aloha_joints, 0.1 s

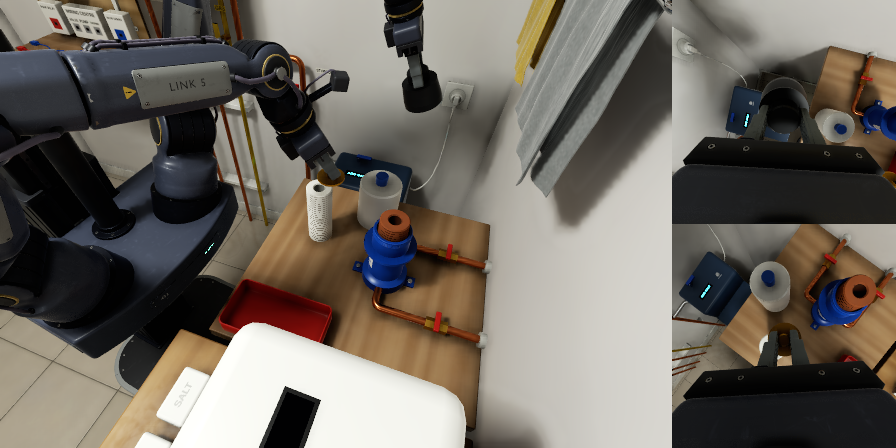R joints -35 41 27 83 -40 54 26, 426 193 211, 31 34 -89, 74 -68 0, 16. L joints -25 17 -55 72 -5 67 167, 497 466 288, 32 19 -93, 28 -95 -10, 43. Torso joints 474. Camera 641 -250 615, -27 60 -75, 90 43 2
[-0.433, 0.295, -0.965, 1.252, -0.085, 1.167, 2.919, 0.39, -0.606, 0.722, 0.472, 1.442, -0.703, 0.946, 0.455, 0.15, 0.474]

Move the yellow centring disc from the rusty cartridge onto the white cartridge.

[-0.434, 0.296, -0.965, 1.252, -0.086, 1.166, 2.920, 0.27, -0.631, 0.708, 0.474, 1.515, -0.710, 0.902, 0.486, 0.06, 0.475]
